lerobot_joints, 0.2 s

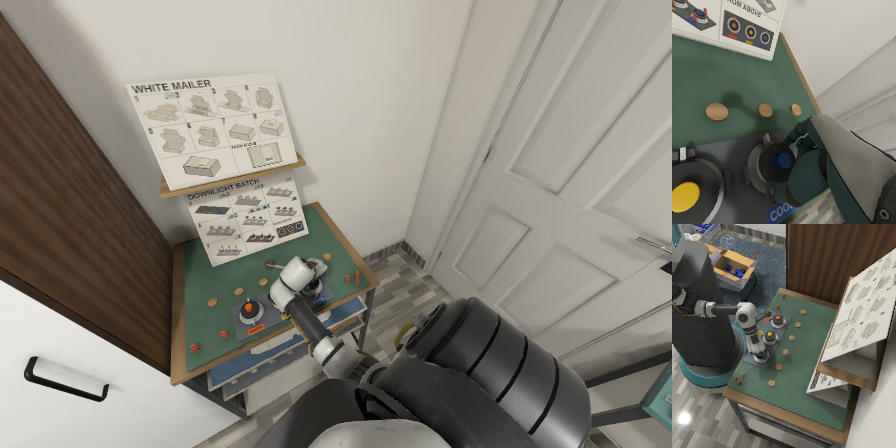R joints 8 -1 89 -32 -78 61, 453 -311 54, 1 1 -100, 51 -86 -1, 35, tips 14 12 124, 15 80 125, 7 45 63, -10 42 56, -22 41 51. Torso joints 443. Base. Head -43 42. Camera 52 -59 753, 54 -51 -67, -68 -73 0
{"j1.pos": 8.0, "j2.pos": -0.8, "j3.pos": 89.0, "j4.pos": -32.2, "j5.pos": -77.7, "j6.pos": 61.1, "grip.pos": 37, "thumb_x.pos": 14.5, "thumb_y.pos": 11.9, "thumb_z.pos": 124.1, "index_x.pos": 15.2, "index_y.pos": 79.9, "index_z.pos": 125.3, "middle_x.pos": 6.5, "middle_y.pos": 44.9, "middle_z.pos": 63.2, "ring_x.pos": -10.3, "ring_y.pos": 42.1, "ring_z.pos": 56.3, "little_x.pos": -21.8, "little_y.pos": 41.5, "little_z.pos": 51.1, "t1.pos": 443.1, "forward.pos": 0.0, "left.pos": 0.0, "turn_left.pos": 0.0, "pan.pos": -42.9, "tilt.pos": 41.9}

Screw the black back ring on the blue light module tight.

{"j1.pos": 16.6, "j2.pos": -3.3, "j3.pos": 76.4, "j4.pos": -40.1, "j5.pos": -92.3, "j6.pos": 88.5, "grip.pos": 21, "thumb_x.pos": 15.5, "thumb_y.pos": 26.8, "thumb_z.pos": 123.1, "index_x.pos": 16.3, "index_y.pos": 65.3, "index_z.pos": 123.5, "middle_x.pos": 6.6, "middle_y.pos": 44.6, "middle_z.pos": 63.5, "ring_x.pos": -10.6, "ring_y.pos": 42.4, "ring_z.pos": 56.2, "little_x.pos": -21.4, "little_y.pos": 41.6, "little_z.pos": 50.9, "t1.pos": 443.1, "forward.pos": 0.1, "left.pos": -0.1, "turn_left.pos": 0.0, "pan.pos": -42.8, "tilt.pos": 41.9}
